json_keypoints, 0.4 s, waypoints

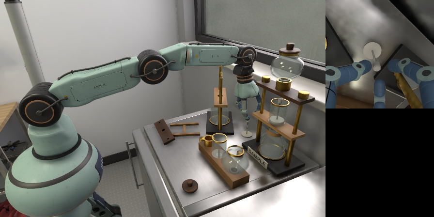R 732 -99 107, 10 -14 -98, 13 -98 16, 29, tips 0 -22 146, 20 11 147, -19 11 147. Base. Camera 197 -715 589, 23 85 -48, 94 -32 -11
{"arm": {"points": [719.3, -81.9, 224.8, 728.7, -75.2, 102.9, 734.8, -122.9, 110.4], "thumb": [0.0, -22.2, 146.3], "index": [19.6, 11.0, 146.7], "middle": [-19.4, 10.9, 146.8]}, "base": [0.0, 0.0, 0.000]}

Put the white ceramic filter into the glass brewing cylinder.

{"arm": {"points": [717.1, -83.4, 202.4, 727.7, -80.6, 81.4, 732.6, -118.7, 87.1], "thumb": [0.0, -18.2, 146.3], "index": [14.1, 7.8, 146.8], "middle": [-14.4, 8.0, 146.8]}, "base": [-0.1, 0.2, 0.000]}
